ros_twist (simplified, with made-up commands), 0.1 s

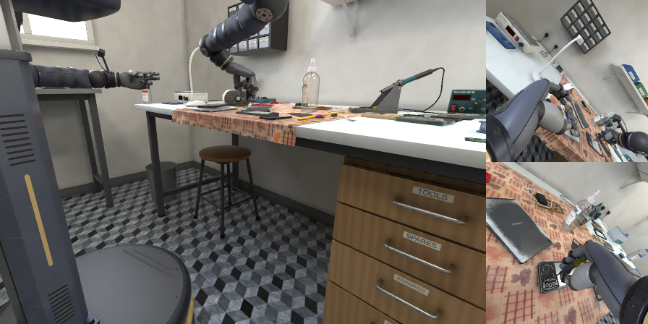R 549 -189 818, 11 -12 -99, 65 -75 16, 4, tips 14 36 124, 25 56 126, 6 54 125, -10 41 62, -22 39 56. L 471 229 904, 29 -96 0, -96 -29 0, 35, tips 15 -22 124, 24 -72 125, 6 -72 125, -10 -40 66, -22 -39 59. Base. Camera -283 -670 856, 82 49 -29, 52 -86 0

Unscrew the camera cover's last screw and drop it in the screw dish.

right_twist: {linear: {x: 0.000, y: 0.000, z: 0.000}, angular: {x: 0.00, y: 0.00, z: 0.00}}
right_gripper: {position: 0.000}
right_thumb: {thumb_x: 0.000, thumb_y: 0.000, thumb_z: 0.000}
right_index: {index_x: 0.000, index_y: 0.000, index_z: 0.000}
right_middle: {middle_x: 0.000, middle_y: 0.000, middle_z: 0.000}
right_ring: {ring_x: 0.000, ring_y: 0.000, ring_z: 0.000}
right_little: {little_x: 0.000, little_y: 0.000, little_z: 0.000}
left_twist: {linear: {x: 0.000, y: 0.000, z: 0.000}, angular: {x: 0.00, y: 0.00, z: 0.00}}
left_gripper: {position: 0.035}
left_thumb: {thumb_x: 0.000, thumb_y: 0.000, thumb_z: 0.000}
left_index: {index_x: 0.000, index_y: 0.000, index_z: 0.000}
left_middle: {middle_x: 0.000, middle_y: 0.000, middle_z: 0.000}
left_ring: {ring_x: 0.000, ring_y: 0.000, ring_z: 0.000}
left_little: {little_x: 0.000, little_y: 0.000, little_z: 0.000}
cmd_vel: {linear: {x: 0.000, y: 0.000}, angular: {z: 0.00}}
